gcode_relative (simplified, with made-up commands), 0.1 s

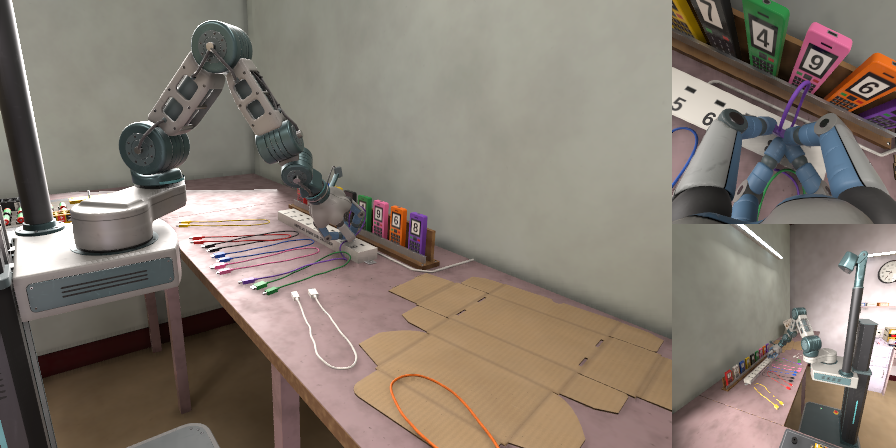R 597 -44 53, 65 13 -75, -20 -92 -33, 15, tips 0 -25 156, 9 0 149, 0 10 152, -7 0 150. Base. Camera -41 -921 416, 54 79 -30, 83 -56 1

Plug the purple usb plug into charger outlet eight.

G91 G1 X-0.3 Y0.4 Z-2.1 A0.0 B0.0 C0.0 S0.7
M100 (middle) 0.0 -0.4 -0.9
M100 (ring) 0.9 0.0 -0.5
